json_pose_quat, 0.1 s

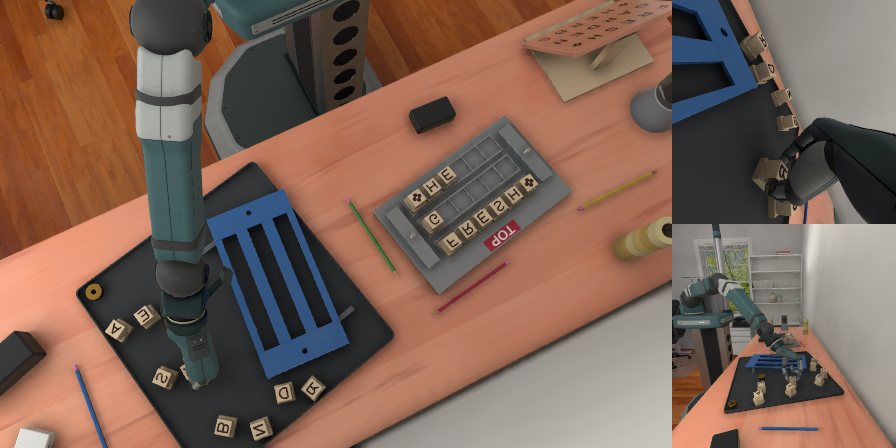R 457 653 788, 44 3 -90, 3 100 4, 14, tips 14 25 125, 15 64 126, 7 44 72. Base. Camera 228 768 1849, -10 -22 -97, -90 44 0
{"arm": {"position": [0.457, 0.653, 0.788], "rotation": [0.225, 0.021, 0.974, 0.018], "gripper": 0.014, "thumb": [0.014, 0.025, 0.125], "index": [0.015, 0.064, 0.126], "middle": [0.007, 0.044, 0.072]}, "base": [0.000, 0.000, 0.000]}

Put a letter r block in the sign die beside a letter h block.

{"arm": {"rotation": [0.110, 0.146, 0.983, 0.007], "gripper": 0.011, "thumb": [0.015, 0.027, 0.124], "index": [0.015, 0.062, 0.125]}}
